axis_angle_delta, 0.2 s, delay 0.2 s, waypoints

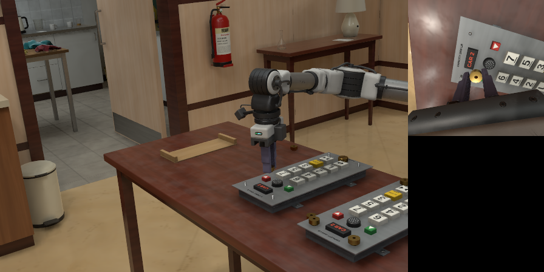R 822 -112 101, -1 1 -100, -74 -67 0, 24. Base. Camera 1336 1007 585, -28 -91 -30, -95 32 -8

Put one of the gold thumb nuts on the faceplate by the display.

position: 4.5 -5.6 -1.8; rotation: 0.00 -0.01 1.00 30.7; gripper: 1.7
base: 0.0 0.0 0.0
